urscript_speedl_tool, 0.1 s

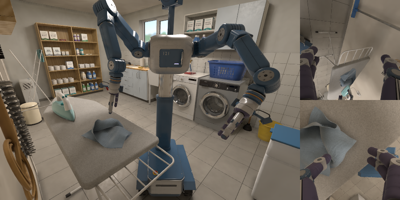R -213 307 717, -19 98 -1, -6 0 100, 76, tips 0 -49 146, 12 44 147, -12 44 147. L 267 286 422, -58 79 -20, -44 -50 -75, 126, tips 0 75 145, 12 -74 147, -12 -74 147. Camera 1296, 0 34 94, 100 0 0

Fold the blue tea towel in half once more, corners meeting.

speedl(in_tool([0.003, 0.018, 0.006, -0.01, -0.01, -0.04]), a=5) # right
rq_move(126) # right
set_thumb([0.000, 0.024, 0.000]) # right
set_index([0.000, 0.013, -0.002]) # right
set_middle([0.000, 0.013, -0.002]) # right
speedl(in_tool([0.000, 0.000, 0.000, 0.00, 0.00, 0.00]), a=5) # left
rq_move(0) # left
set_thumb([0.000, 0.000, 0.000]) # left
set_index([0.000, 0.000, 0.000]) # left
set_middle([0.000, 0.000, 0.000]) # left
